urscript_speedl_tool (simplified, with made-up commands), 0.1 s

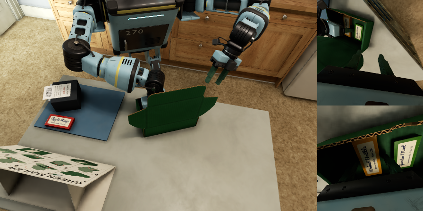R 14 805 521, 3 99 -13, 96 0 26, 78. L 249 649 605, -35 89 -31, 88 42 23, 50. Base. Camera 1714, 3 81 59, 100 -3 0

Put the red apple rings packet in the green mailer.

right: speedl(in_tool([-0.002, -0.004, -0.054, 0.00, 0.00, 0.00]), a=5)
right: rq_move(74)
left: speedl(in_tool([0.000, 0.000, 0.000, 0.00, 0.00, 0.00]), a=5)
left: rq_move(140)
set_base([0.000, 0.000, 0.00])
